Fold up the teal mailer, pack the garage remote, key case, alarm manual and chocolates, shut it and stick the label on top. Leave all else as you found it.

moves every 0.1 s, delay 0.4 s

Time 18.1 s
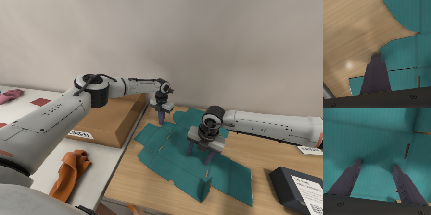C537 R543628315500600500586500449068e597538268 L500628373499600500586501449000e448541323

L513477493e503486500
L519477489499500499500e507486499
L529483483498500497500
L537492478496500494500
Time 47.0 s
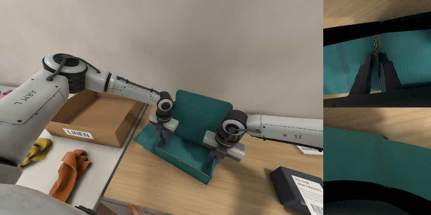C538 R556627308500600500585500448008e607531260 L503627337499600500585501448023e437527321

L508459489503503495500e488478492
L513470481506506492500
L517481475508508490476
L520489473509509488500
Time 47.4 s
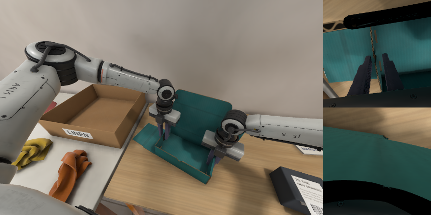C538 R556627308501600500585499448008e606531260 L504609336502600501585499447023e434518319

R500500500500500501508 L522493472509509487500
L523495472508509487500
L524497473508509487500
L525500475509509487500e505499500
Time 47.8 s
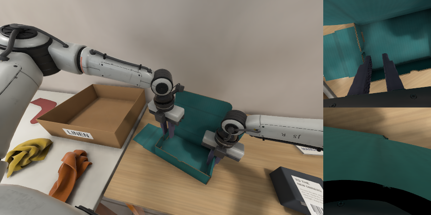C538 R556627308501600500585499448008e606531260 L511600326516598512578494438023e428512316

L527502476509509487500
L529504479508509487500
L531506481508509487500
L532507481509508488500
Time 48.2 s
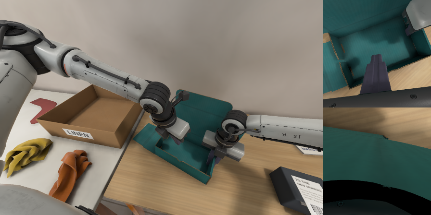C538 R556627308500600500585500448009e607531260 L523598313539589522566489426000e428511316

L532506481508508488500
L536507479505505492500e536521507
L539508478502502497500e550513502
L528511484e538512500
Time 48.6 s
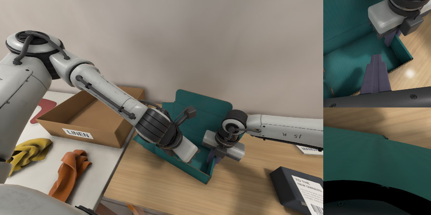C538 R556627308500600500585500448009e607531260 L534600305556579526555488418000e435518319

L510515494e515514501
R499500501 L499515501e502513502
L498513502e499511502
L498518502e500512502
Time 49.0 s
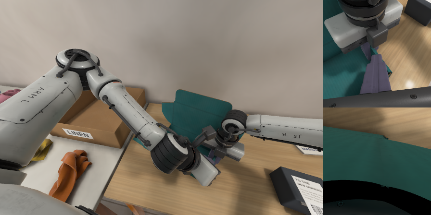C538 R556627308500600500585500448009e606531260 L549604297562574527551489414000e451526321

L497522503e502513501
R499500500500500500505 L497523503e503511501
R499500500500500500507 Le505510500
hold
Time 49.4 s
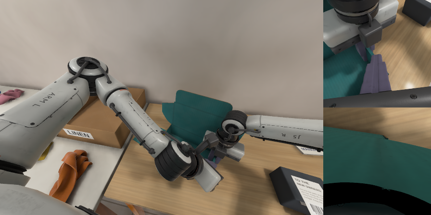C537 R557627308500600500585500448010e607532261 L550607297564572527550488414000e452530322

hold
hold
hold
hold
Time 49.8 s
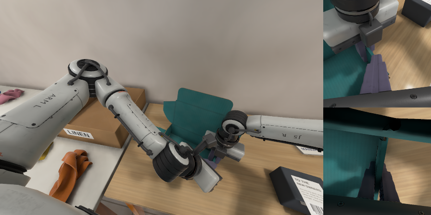C537 R557627308500600500585500448009e607531261 L550606297565570528549488414000e451531322

hold
L497524503
hold
hold
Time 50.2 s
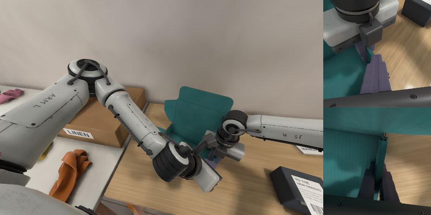C537 R557627308500600501585500448009e607531261 L550606297565570528549488414000e451531322

L498524503
hold
hold
hold
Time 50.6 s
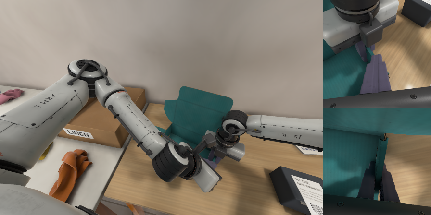C537 R557627309500600500585500448009e607531261 L550607297566570528549488414000e451531322

hold
hold
L498524503
hold
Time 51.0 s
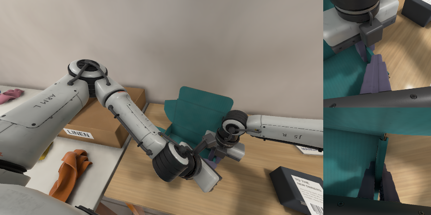C537 R557627308500600500585500448009e607531261 L550607297566570527549488414000e451531322

hold
hold
hold
R499500501500500500510
